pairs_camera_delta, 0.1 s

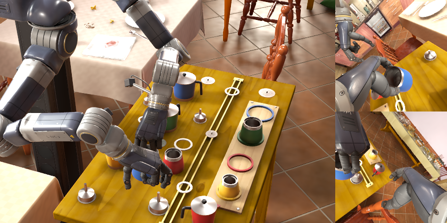R -56 184 1346, 0 81 59, 99 -8 11, 73, tips 15 2 125, 24 91 125, 6 91 125, -10 40 66, -22 39 59. L -60 119 1511, 1 81 59, 37 -55 75, 63, tips 15 -8 124, 24 -86 125, 6 -86 125, -10 -42 56, -22 -42 51. Base. Camera 1159, 0 -81 -59

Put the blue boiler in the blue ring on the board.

R: position x=+0 y=+0 z=+0 grip=+1 thumb thumb_x=+0 thumb_y=-1 thumb_z=+0 index index_x=+0 index_y=+0 index_z=+0 middle middle_x=+0 middle_y=+0 middle_z=+0 ring ring_x=+0 ring_y=+0 ring_z=+0 little little_x=+1 little_y=+0 little_z=-1 | L: position x=+45 y=-29 z=+37 rotation rx=+0.0 ry=-2.9 rz=-2.0 grip=-15 thumb thumb_x=+2 thumb_y=-33 thumb_z=-6 index index_x=-2 index_y=+18 index_z=-2 middle middle_x=+0 middle_y=+16 middle_z=-2 ring ring_x=-1 ring_y=+0 ring_z=+1 little little_x=+1 little_y=+1 little_z=+1 | base forward=+0 left=+0 turn_left=+0.0
